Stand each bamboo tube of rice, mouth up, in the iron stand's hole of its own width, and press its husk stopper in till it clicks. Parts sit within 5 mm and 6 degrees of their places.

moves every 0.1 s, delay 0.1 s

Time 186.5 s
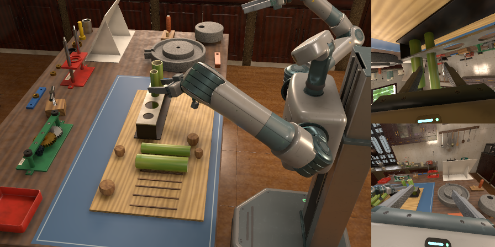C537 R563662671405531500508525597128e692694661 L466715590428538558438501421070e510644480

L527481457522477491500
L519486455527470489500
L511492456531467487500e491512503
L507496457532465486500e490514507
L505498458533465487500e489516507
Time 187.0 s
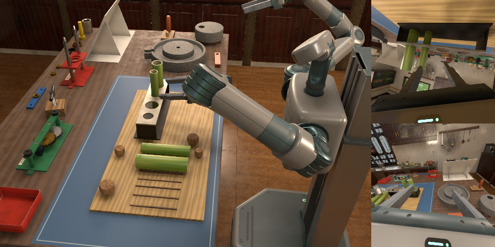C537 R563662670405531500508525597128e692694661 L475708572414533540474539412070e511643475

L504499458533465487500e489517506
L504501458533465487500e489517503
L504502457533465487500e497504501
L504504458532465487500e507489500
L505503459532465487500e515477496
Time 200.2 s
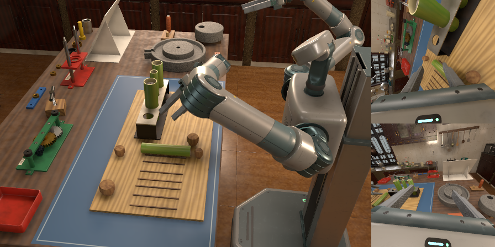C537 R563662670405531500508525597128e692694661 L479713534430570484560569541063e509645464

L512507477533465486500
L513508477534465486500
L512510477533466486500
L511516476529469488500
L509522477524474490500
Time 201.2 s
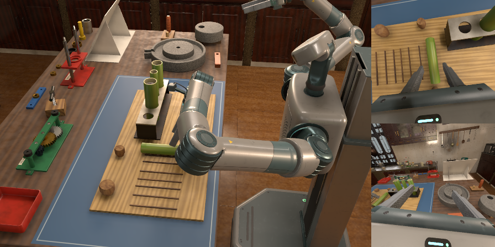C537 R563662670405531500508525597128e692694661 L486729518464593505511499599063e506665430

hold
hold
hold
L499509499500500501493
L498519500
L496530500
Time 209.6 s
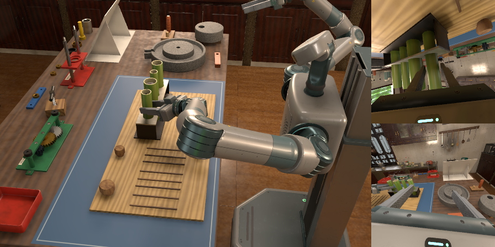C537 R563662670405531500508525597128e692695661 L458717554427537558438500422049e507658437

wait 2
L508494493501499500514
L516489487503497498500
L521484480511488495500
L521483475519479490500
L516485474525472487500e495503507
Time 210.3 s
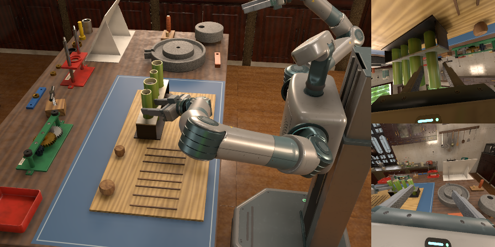C537 R563662670405531500508525597128e692695661 L462714551425536556442505419063e508657434

L509487473528468485500
L501491474530466485500
L494494474531465485500
L488498476531465485500
L485500477531465485500e489512518
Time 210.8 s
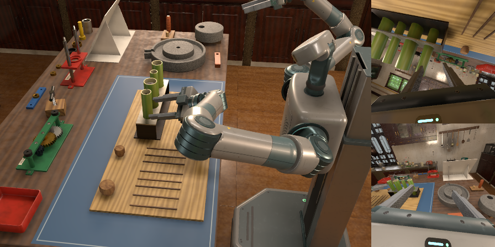C537 R563662671405531500508525597128e692694661 L465709541414536535482544412063e505660439

L484501479530465485500
L484502480530465485500
L484503481530465485500
L484505482531466485500
L484505483531466485500e494512506
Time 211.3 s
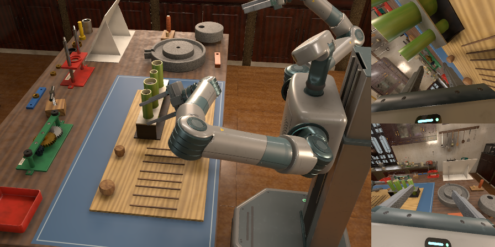C537 R563662671405531500508525597128e692694661 L458710531413549505541577451063e500666445

L485505484531466485500e499501503
L486505485530466485500e499501502
L486505486530466485500e498506499
L486506487531466485500
L486507487531465485500
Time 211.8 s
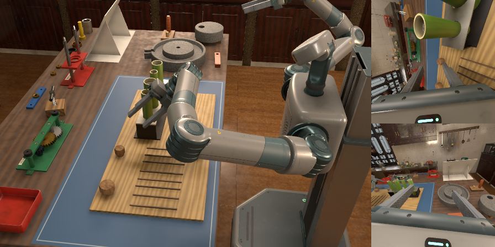C537 R563662671405531500508525597128e692694661 L451713525429569490568572517063e499670446

L486507488531465485500
L486507489530466485500
L485507490530466485500
L484508490530467485500
L482514490528470486500
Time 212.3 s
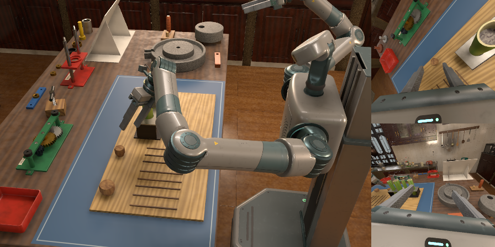C537 R563662670405531500508525597128e692694661 L445716520450586494558539571063e497678443

L480520490523474489500
L483526492515483493500
L488529495
L495521498
L498511499
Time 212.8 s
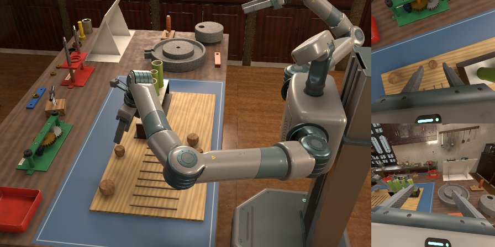C537 R563662670405531500508525597128e692695661 L437725517466594509528501596063e496688438

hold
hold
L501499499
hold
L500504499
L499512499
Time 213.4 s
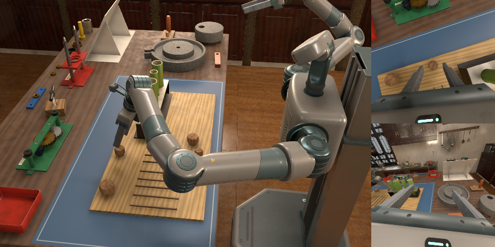C537 R563662670405531500508525597128e692695661 L436728517466593510528500596063e496690438

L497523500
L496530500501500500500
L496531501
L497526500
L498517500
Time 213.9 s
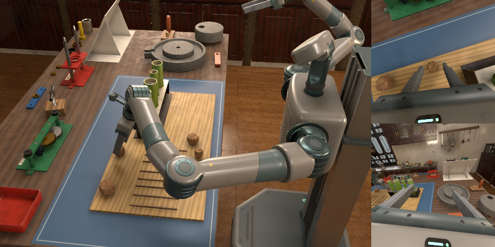C537 R563662670405531500508525597128e692694661 L434739517466593510528500596063e495696437

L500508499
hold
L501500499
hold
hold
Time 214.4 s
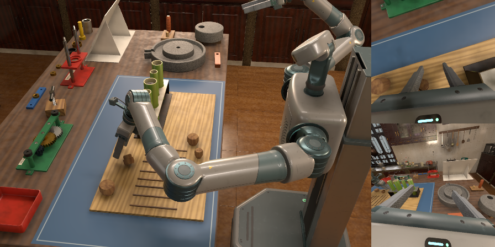C537 R563662670405531500508525597128e692695661 L434742517466593510528500596063e495698436

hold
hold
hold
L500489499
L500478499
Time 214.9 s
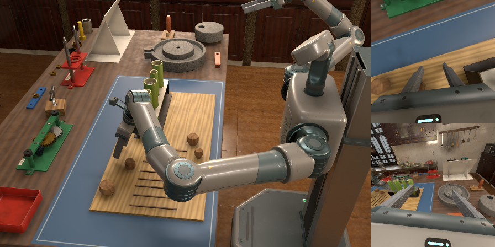C537 R563662670405531500508525597128e692695661 L434742517466593510528500596063e495698437

L501469499
L501468499
L501477499
L501488499
hold
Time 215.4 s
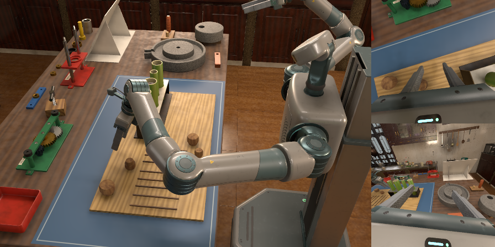C537 R563662671405531500508525597128e692695661 L434732517466593510528500596063e495693438

hold
hold
L503490499500498499500
L505481497501495496500
L507475495503488491500
L509475492504482485500
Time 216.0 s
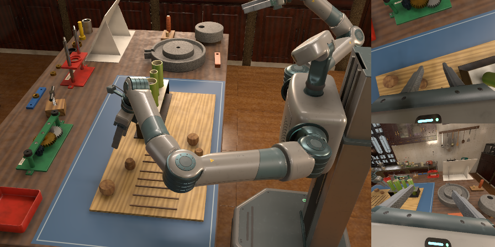C537 R563662670405531500508525597128e692694661 L435729517467594510526499597063e495691439

L510480486505476480500
L510486481506473478500e501483509
L510492477506472477500e504482502
L509495475506472477500e505480499
L509497475506471477500e503488499
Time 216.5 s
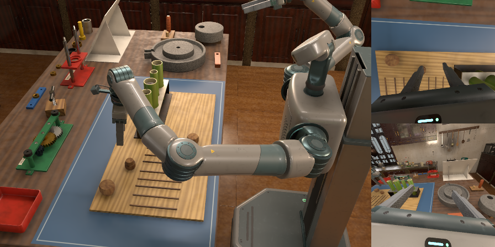C537 R563662671405531500508525597128e692694661 L438721511491599510491489599063e495684443

L509498476506471477500e502494498
L508500477506471477500e502497497
L508502478506472477500
L508508482506474478500
L508515487506477481500
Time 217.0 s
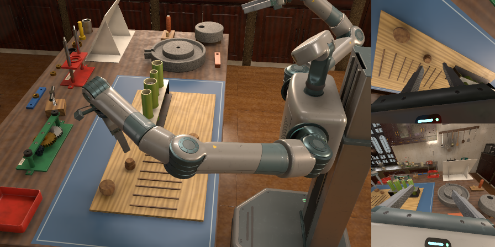C537 R563662670405531500508525597128e692695661 L442721501519596521446492584063e497680441

L507523494504483486500
L506526498502490492500
L505519501501496496500
L503510501
hold
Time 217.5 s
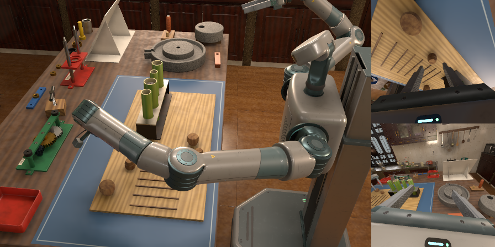C537 R563662670405531500508525597128e692695661 L444730499531589532427500569063e496688437

hold
hold
L502508500
L503518501500499501500
L505528502
L505532503
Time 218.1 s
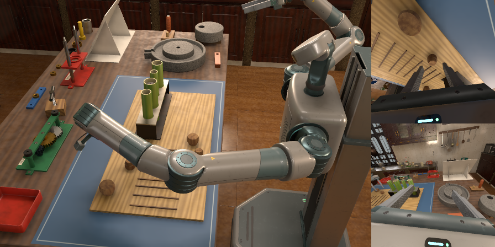C537 R563662671405531500508525597128e692695661 L445733499531589533427500568063e496690436

L505529503
L504522502501500500500
L503513501
hold
hold
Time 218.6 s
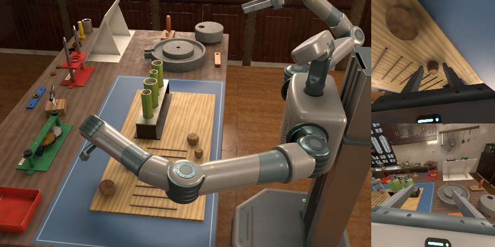C537 R563662670405531500508525597128e692695661 L446744500531589533427500568063e497696433

hold
hold
L501499499500500500460
L501499499500500500460
L501499499500500500460
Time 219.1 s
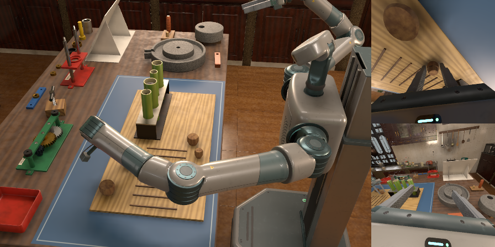C537 R563662670405531500508525597128e692695661 L446745501531589533427500568038e497697433

L500499499500500500490
L500499499500500500490
L501499499500500500490
hold
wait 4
L500493499498500503500
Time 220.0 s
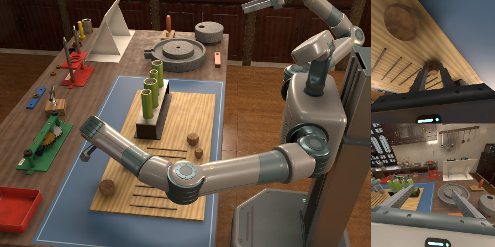C537 R563662670405531500508525597128e692695661 L446745501531589533427500568038e497697433

L499488498494501507500
L497485496488501513500
L496487494482502518500
L495488492478502523500
L495488491476502525500
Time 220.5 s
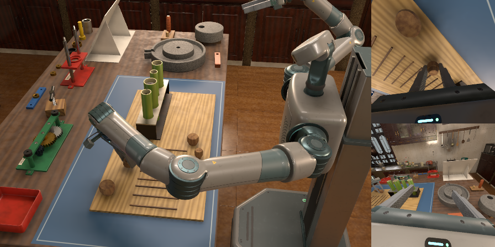C537 R563662670405531500508525597128e692695661 L445741499516597518428499569038e498690432

L496489488475502526500
L498492486475502527500
L500496485475502527500
L500498484475502526500
L500500485474502526500e500482515
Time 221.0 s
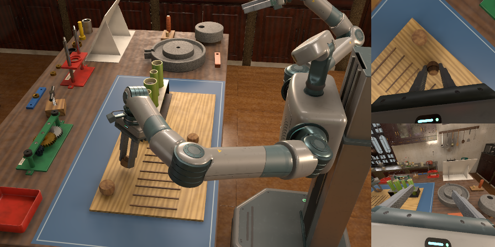C537 R563662670405531500508525597128e692694661 L444738494477595481431497572038e500679432

L500501486474502526500
L500502488474502526500e497482528
L499503490475502526500e495483536
L498503492477502524500e493490540
L498505494480501521500e491500537
